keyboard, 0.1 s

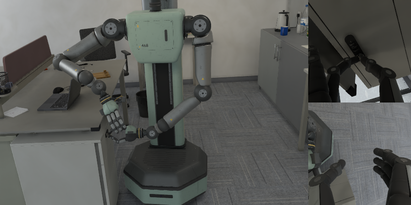R -210 713 1451, 45 83 -34, -7 -35 -94, 63, tips 0 -41 145, 23 39 146, 0 39 147, -23 39 146. L -296 828 1600, -100 0 2, -1 83 -56, 2, tips 0 11 144, 23 -94 136, 0 -8 146, -23 -95 135. Base. Camera 912, -2 38 93, 100 6 0

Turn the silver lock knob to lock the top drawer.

R> x1 L> x2 thumb 0 2 0 index 0 1 1 middle 0 -2 1
